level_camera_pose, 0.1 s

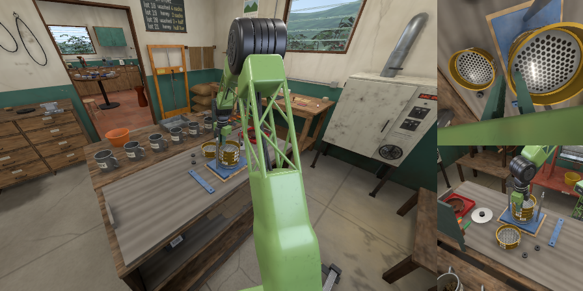R 22 534 833, 0 100 0, 66 0 -75, 21. Base. Head -10 33. Camera 681, 0 54 84, 100 0 0
R505633458500600500566500425021 B500500500 E500500

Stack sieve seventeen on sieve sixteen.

R505632458
